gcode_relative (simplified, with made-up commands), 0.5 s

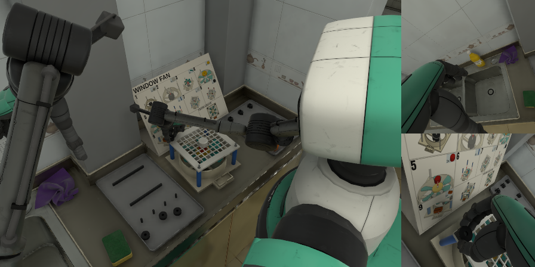R 568 -325 909, 3 2 -100, 11 -99 -2, 20, tips 13 27 124, 24 62 125, 6 63 124, -10 43 56, -22 42 51. L 423 173 1387, 0 0 -100, -100 0 0, 96, tips 15 12 123, 21 -106 124, 4 -106 125, -13 -107 122, -28 -104 102. Base. Camera 59 356 1719, 35 -64 -69, -87 -49 1

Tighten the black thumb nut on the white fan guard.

T1 G91 G1 X-0.5 Y0.4 Z-0.3 A-0.3 B0.1 C-6.6 S25.7
T1 M100 (thumb) -4.1 -19.5 4.5
T1 M100 (index) 0.9 8.2 2.0
T1 M100 (middle) 0.1 7.9 2.0
T1 M100 (ring) 0.4 -1.6 0.1
